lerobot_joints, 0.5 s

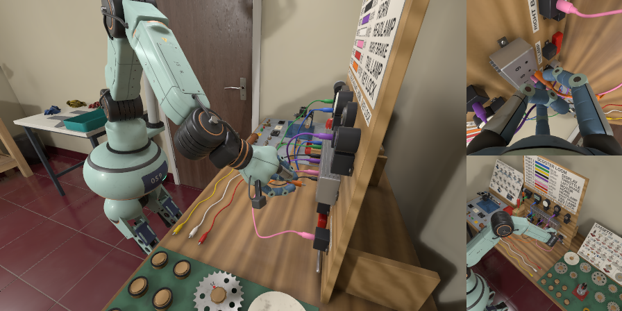R joints 28 34 92 -103 -52 -62, 622 -132 1008, 63 50 -60, -78 47 -43, 18, tips 0 28 101, 11 0 143, -11 0 143. Torso joints 268. Base. Camera 658 -554 1305, -35 80 -48, 92 38 -4
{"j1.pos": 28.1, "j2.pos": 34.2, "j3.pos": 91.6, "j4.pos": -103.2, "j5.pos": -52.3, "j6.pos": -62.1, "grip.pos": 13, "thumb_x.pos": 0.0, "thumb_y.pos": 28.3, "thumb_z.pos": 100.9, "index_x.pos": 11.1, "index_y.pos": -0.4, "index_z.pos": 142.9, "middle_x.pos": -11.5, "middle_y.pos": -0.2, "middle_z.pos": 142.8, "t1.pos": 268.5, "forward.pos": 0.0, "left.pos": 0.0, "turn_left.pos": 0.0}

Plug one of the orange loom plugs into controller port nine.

{"j1.pos": 27.9, "j2.pos": 34.6, "j3.pos": 91.0, "j4.pos": -102.7, "j5.pos": -52.2, "j6.pos": -62.3, "grip.pos": 2, "thumb_x.pos": 0.0, "thumb_y.pos": 28.4, "thumb_z.pos": 100.8, "index_x.pos": -8.0, "index_y.pos": -2.3, "index_z.pos": 132.5, "middle_x.pos": 6.5, "middle_y.pos": -2.0, "middle_z.pos": 133.1, "t1.pos": 268.5, "forward.pos": 0.1, "left.pos": 0.0, "turn_left.pos": 0.0}
